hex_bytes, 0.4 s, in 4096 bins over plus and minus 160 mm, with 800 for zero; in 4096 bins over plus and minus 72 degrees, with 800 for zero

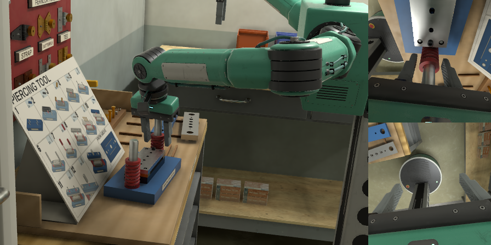R 139 225 1873, 0 100 0, 16 1 99, 110. L -38 467 1296, 10 96 25, -92 0 38, 47. Base. Camera 566, 2 31 95, 100 -6 0

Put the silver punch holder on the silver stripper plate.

8008008008008008000007767F660A80080080092B800800800
